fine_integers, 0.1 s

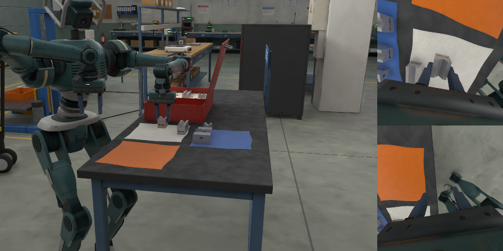R 345 -162 161, 0 0 -100, -76 -65 0, 59. L 422 151 79, 0 0 -100, -86 -51 0, 36. Base. Camera 1499 -964 503, -62 74 -28, 77 64 1
34451,-16219,16132,28486,-13208,-56,5895,42160,15077,7931,27289,-15536,85,3564,0,0,0

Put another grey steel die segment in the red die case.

34439,-16224,16112,28489,-13207,-51,5895,41576,16108,12900,27291,-15539,96,0,8,5,-1
